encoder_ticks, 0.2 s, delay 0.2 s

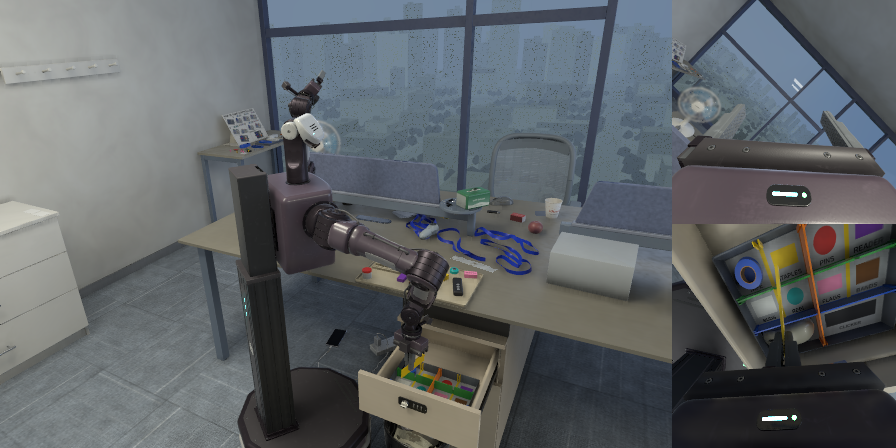R joints 72 57 -124 107 -48 -21 -68, 308 -276 116, -6 -2 -100, 38 -92 0, 2. L joints 78 57 0 133 -2 -108 56, 295 440 999, 56 77 30, 46 -60 65, 110. Torso joints 595. Base. Camera -390 -1376 1179, 35 86 -38, 92 -40 -5
2873,2698,635,3265,1508,1812,1278,2,2932,2699,2043,3560,2024,816,2691,110,595,0,0,2048

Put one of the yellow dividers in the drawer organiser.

2862,2608,630,3188,1517,1833,1165,0,2933,2699,2043,3561,2024,816,2690,110,595,0,0,2048
